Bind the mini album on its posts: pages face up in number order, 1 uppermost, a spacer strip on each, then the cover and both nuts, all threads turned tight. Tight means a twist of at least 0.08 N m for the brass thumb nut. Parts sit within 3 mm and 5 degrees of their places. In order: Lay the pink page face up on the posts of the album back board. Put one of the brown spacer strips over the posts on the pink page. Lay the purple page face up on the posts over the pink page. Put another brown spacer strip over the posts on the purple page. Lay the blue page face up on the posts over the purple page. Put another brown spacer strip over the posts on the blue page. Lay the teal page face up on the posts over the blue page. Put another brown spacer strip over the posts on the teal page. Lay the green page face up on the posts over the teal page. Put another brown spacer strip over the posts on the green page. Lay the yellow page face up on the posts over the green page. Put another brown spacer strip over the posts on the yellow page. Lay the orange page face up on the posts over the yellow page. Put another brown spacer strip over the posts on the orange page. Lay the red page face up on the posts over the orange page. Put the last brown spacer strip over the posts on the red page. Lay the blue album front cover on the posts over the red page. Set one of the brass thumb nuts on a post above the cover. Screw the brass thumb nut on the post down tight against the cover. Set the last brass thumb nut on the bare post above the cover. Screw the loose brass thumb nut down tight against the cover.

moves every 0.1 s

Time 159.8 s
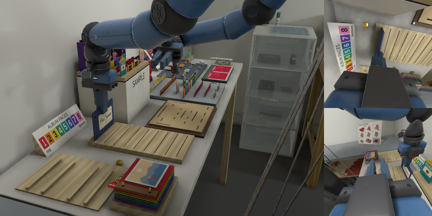C524 R498573485470515406405498530018e573532494 L456606471500600500595500468002e510524416

L506477497503500499500
L513474492507500498500
L521473487512500496500
L528473484515500495500
L530473482516500495500
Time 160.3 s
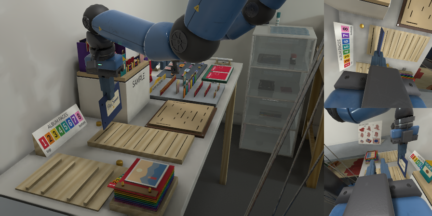C524 R498573485470515406405498530018e573532494 L465592467504598517595501468002e521536402

L530472482516500495500
L530472482516500494500
L530473483516500494500
L529473483516499495500
R500500499 L528473483516499495500
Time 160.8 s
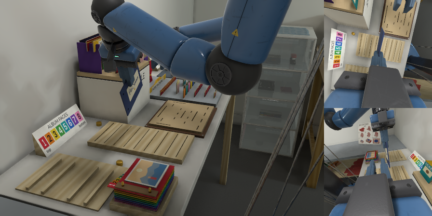C524 R498573485470515406405498530018e572532494 L481576457512588546595503470002e536544385

R497501492 L522479487513500496500
R494502484 L515486492508500497500
R492504478 L507493496504500498500
R491504475
R492504477
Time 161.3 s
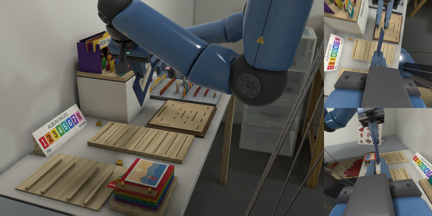C524 R495574475471515406404498529018e573533489 L488569453516580557595503470002e544545379

R494502482
R497501490
hold
hold
hold
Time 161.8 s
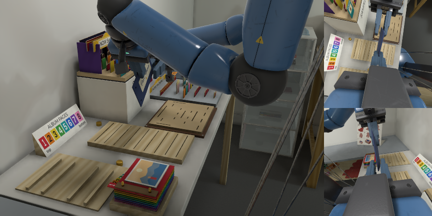C524 R493575470470515406405498530018e573534487 L488569453516580557595503470002e543545379

R500500501500500500482
R500500500
hold
hold
L501500500500500500516
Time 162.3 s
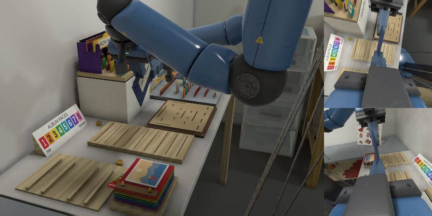C524 R493575470470515406405498530002e573534487 L488569453516580557595503470002e543545379

hold
hold
hold
hold
hold
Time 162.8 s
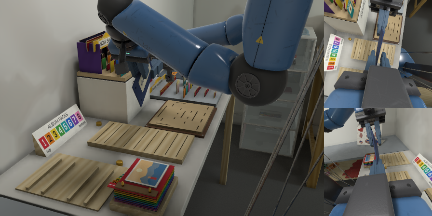C524 R493575470470515406405498530002e573534487 L488570453516580557595503470018e544545379

L500498499
L498491494
L496485487500499500507
L492488475498496499500
R501499499499500500500 L489495465496491498500
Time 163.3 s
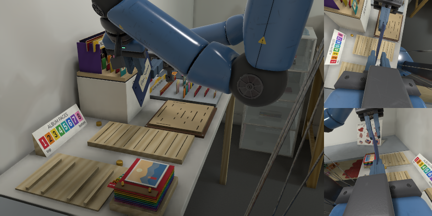C524 R493575471470515406405498530002e573534487 L485565445514581557597501475018e544545378

R503500495498501497500 L487507461495487497500
R505501489496503494500 L486518461493485496500
R509500481493505491500 L486523461493484496500
R513501476491506487500 L486523460493483496500
R513502474491507486500 L486523460492483496500
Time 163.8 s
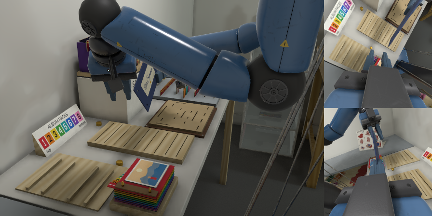C524 R498576461465510407409518536002e581539481 L478575423504587549600492505025e549546374

R513501474491507486500 L486522462492483497500
R513502474490507486500 L488521465493483497500
R513502474490507486500 L491519469493483496500
R513502474490507486500 L493516473492484496500
R513502474490507486500 L495514477492484497500
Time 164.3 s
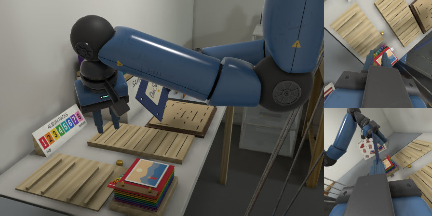C524 R505577447455505411424549542002e598545470 L473585405497593537592488538025e552546374

R514502474490507486500 L498512480493483497500
R514502475490507486500 L500510482493483497500
R513503475491507486500 L500509485493484496500
R512504475491507486500 L501508487493484496500
R511506475490507485500 L503507489492483496500
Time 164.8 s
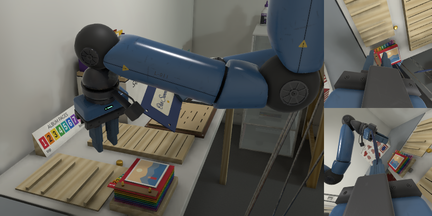C524 R512579432444504417447575540002e615546463 L473591396494597523574489567025e554546374

R509507476490507485500 L504506491492483496500
R507510477491507486500 L505505492493484497500
R505512478491507486500 L505505492493484497500
R502516479491507486500 L505505491493483496500
R498521480491507486500 L505505492494484496500
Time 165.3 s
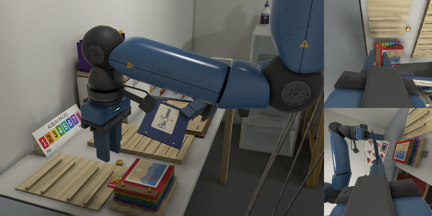C524 R515586420434507425476592530002e624545463 L476594392497600508548495588025e556546373

R492527481490507486500 L505505493494485497500
R487531483491507486500 L504505493494486497500
R485532485492507486500 L503503496496491498500
R487530487493506488500 L501501498498496499500
R492520492495503492500
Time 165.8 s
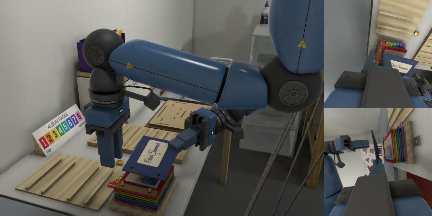C524 R508602411428513432503599516002e613546464 L477596389500600500531500595025e555546373

R496509496498501496500
hold
hold
hold
hold
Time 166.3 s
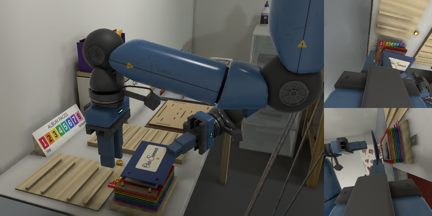C524 R508604411428514432505599515002e611546464 L477596389500600500532500595025e555546373

R495500496 L500504508
R491501492 L499509518
R491502491 L498515530
R494504494 L497520540
R497507498 L497522544
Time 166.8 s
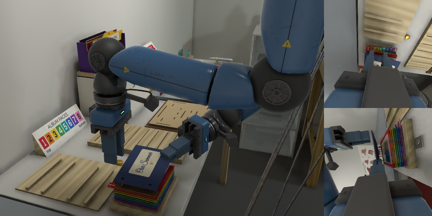C524 R504605407428514432505599515002e606546463 L476604404500600499532501595025e551546374

R499508500 L497522545501500500507
R500507500 L498523545
R501507500 L498523544
R500503499502500499500 L497522541
R500499499504500499500 L497522536
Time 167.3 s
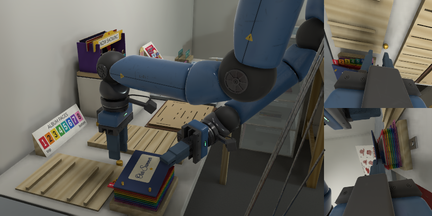C524 R504608407428516432506598517002e603545462 L474616428500600500532500595032e540545382

R500498500 L499522524
L500522512
L500519504
L499514500
L499507499
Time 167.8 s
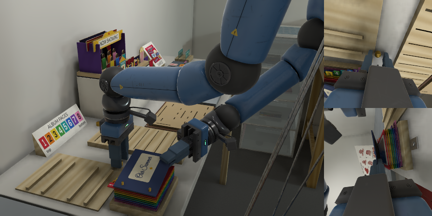C524 R504608407428516432505598518002e604545462 L474627433500600500532500595032e534543387

L500502500
hold
hold
hold
R500500500500500499511
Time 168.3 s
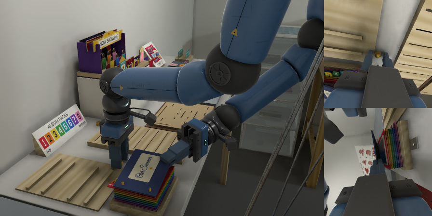C524 R504608407428516432506598518002e604545462 L474627433500600500532500595032e534543387

L500500500500500500468
hold
hold
hold
hold
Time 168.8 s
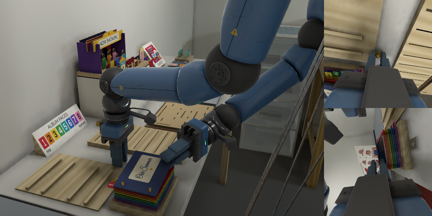C524 R504608407428517433506598518013e604545462 L474627433500600500532500595018e534543387

hold
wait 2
R507498505 L500491500500497500500
R513496511 L500480500500493500500
R518495516 L500466500500488500500
R522492517500499501500 L501457498500484500500
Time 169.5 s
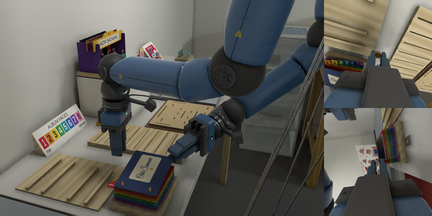C524 R510606413428517432506598518013e611546464 L474616433499600500518500598018e536544385

R530484512500496501500 L504460492500482499500
R537476507500493500500 L507468484500482499500
R541472505500491500500 L510477476499482500500
R542470504500490500500 L514485468499482500500
R542470504500490500500 L517492462500482500500
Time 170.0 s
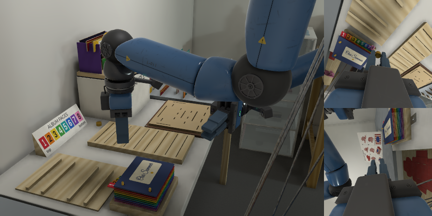C524 R531592417439518422504598520013e634543465 L479602420500600500484500599018e545545378

R541472504499490500500 L519497458500482500500
R532478503499492501500 L520499456500482500500
R521484502500495501500 L519500455499482500500
R510492501500497500500 L519501455499482500500
L519501457499482500500
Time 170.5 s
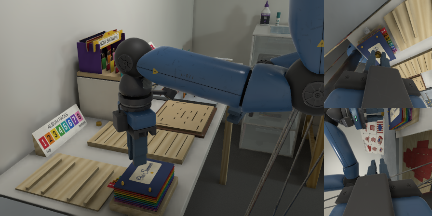C524 R544584419448518417502598520013e646538460 L491601396500600501450499587017e564545369

L517503462500484500500
L513506468500486500500
L508507482499490500500
L502506494
hold
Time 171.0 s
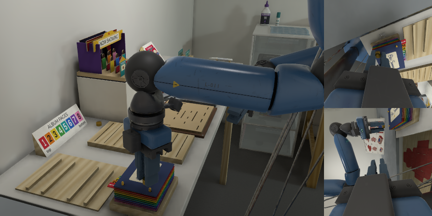C524 R544584419448517416501598520013e646538460 L496604385500600500435500576017e574542369

L499501501500500500500
hold
hold
hold
L503501502
L504504503
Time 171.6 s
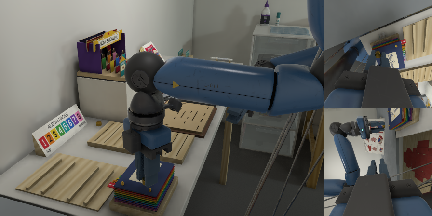C524 R544584419448517416501598520013e646538460 L496605385500600500435500576017e574542369

L504507503
L503509503
L502509502
L500508500
L500506500
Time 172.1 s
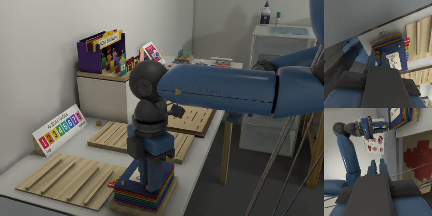C524 R544584419448517416501598520013e646538460 L497609386500600500435500576017e575542368

L500504500
hold
hold
L500501500500521500500
L500501500500542500500
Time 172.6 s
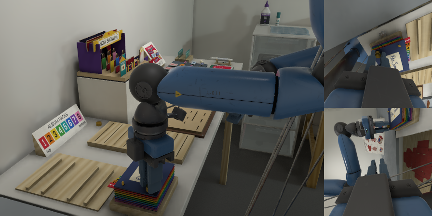C524 R544584419448517416501598520013e646538460 L497610386500600500446500584017e575542369

L500501500500549500500
L500501500500550500500
L499501500500551500500
L499501501500551500500
L499501501500551500500
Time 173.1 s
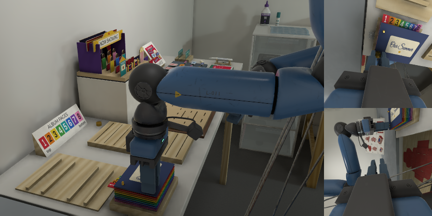C524 R544584418448517416501598520013e646538460 L497610386500600500537500593017e575542369

L500501500500551500500
L500501500500551500500
L500501501500550500500
L500501501500550500500
L500501501500551500500
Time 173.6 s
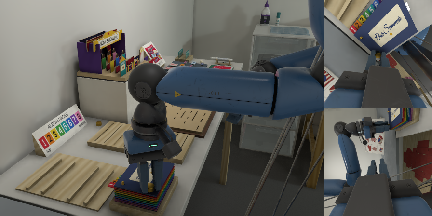C524 R544584418448517416501598520013e646538460 L497610386500600500597500523017e574542369

L501501501500551500500
L501501501500551500500
L501501501500551500500
L501501501500551500500
L502501501500551500500
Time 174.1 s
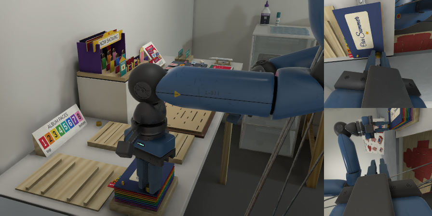C524 R544584418448517416501598520013e646538460 L497610386499600499574500433017e575542368

L502501501500551500500
L502501501500550499500
L502501501500547499500
L502501500500530499500
hold
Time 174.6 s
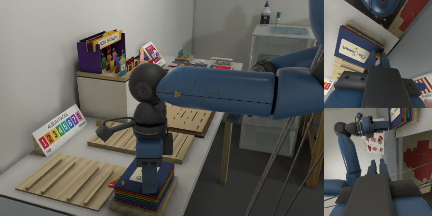C524 R544584419448517416501598520013e646538460 L497610386499600500502500400017e575542368

hold
hold
L501501500500500500510
L501501500500500500508
hold
hold
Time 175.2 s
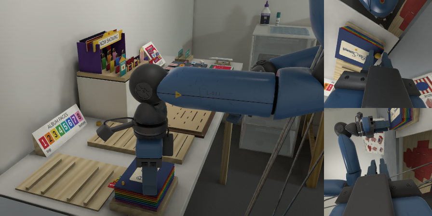C524 R544584419448517416501598520013e646538460 L497610386499600500500500400025e575542368

L500499500500488499500
L500499500500466500500
L500500500500452500500
L501500500500448500500
L500500500500446500500
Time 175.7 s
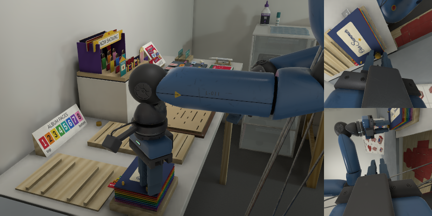C524 R544584419448517416501598520013e646538460 L497610386500600500560500420025e575542368

L500500500500446500500
L500500500500447500500
L500500500500447500500
L500500500500447500500
L500500500500446500500
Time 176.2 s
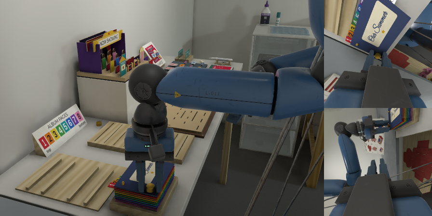C524 R544584419448517416501598520013e646538460 L497610386500600500599500511025e575542368

L500500500500446500500
L500500500500446500500
L500500500500447500500
L500500500500447500500
L500500500500446500500
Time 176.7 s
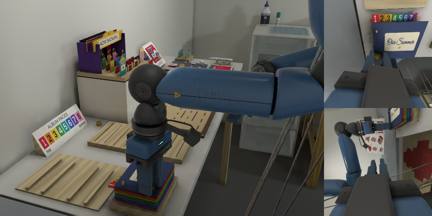C524 R544584419448517416501598520013e646538460 L497611386500600500542500591025e574542369

L500500500500446500500
L500500500501447500500
L500500500501447500500
L500500500500446500500
L500500500500446500500
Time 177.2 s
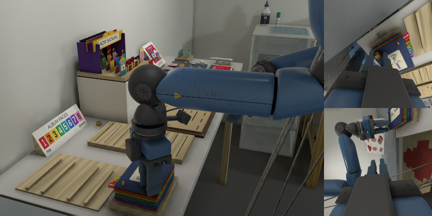C524 R544584419448517416501598520013e646538460 L497611386500600500444500583025e575542369

L500500500500447500500
L501500500500447500500
L500500500500447500500
L500500500500446500500
L500500500500446500500
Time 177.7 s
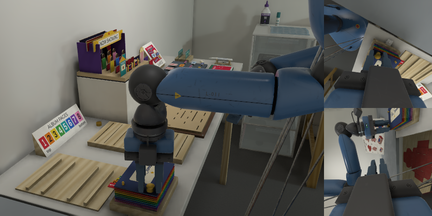C524 R544584419448517416501598520013e646538460 L497611386500600500400500494025e575542369

L500500500500447500500
L500500500500447500500
L500500500500447500500
L500500500500459500500
L500500500500480500500
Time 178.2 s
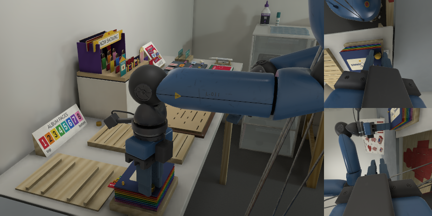C524 R544584419448517416501598520013e646538460 L497611386500600500446500416025e575542369

hold
hold
L500500500500501500484
hold
hold
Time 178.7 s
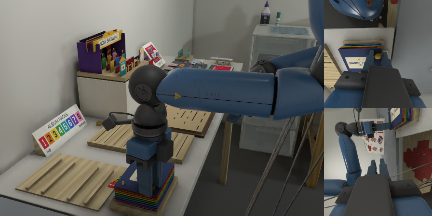C524 R544584419448517416501598520013e646538460 L497611386500600500450500413025e575542369

hold
hold
hold
L500499500500512500500
L500499500500534500500
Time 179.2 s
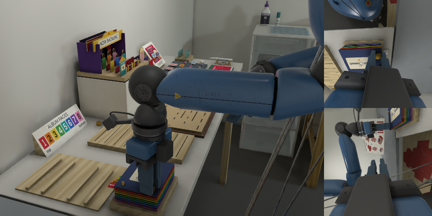C524 R544584419448517416501598520013e646538460 L497611386500600500443500418017e575542369

L500499500500549500500
L501499500500553500500
L501499500500553500500
L500500500500553500500
L500500500500553500500
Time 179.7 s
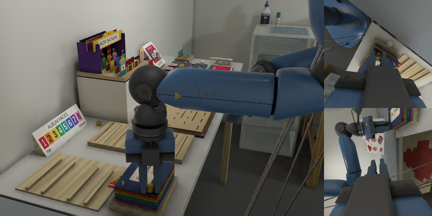C524 R544584419448517416501598520013e646538460 L497611386500600500400500501017e575542369

L500499500500554500500
L500499500500554500500
L500499500500553500500
L500500500500553500500
L500500500500554500500
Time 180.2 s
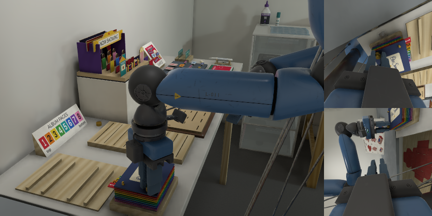C524 R544584419448517416501598520013e646538460 L497611386500600500449500586017e575542369

L500499500500554500500
L500499500500553500500
L500499500500553500500
L500500500500554500500
L500500500500554500500
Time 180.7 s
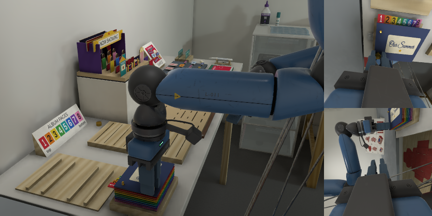C524 R544584419448517416501598520013e646538460 L497611386500600500548500588017e574542369

L500499501500553500500
L500499501500553500500
L500500500500554500500
L500500500500554500500
L501499500500553500500
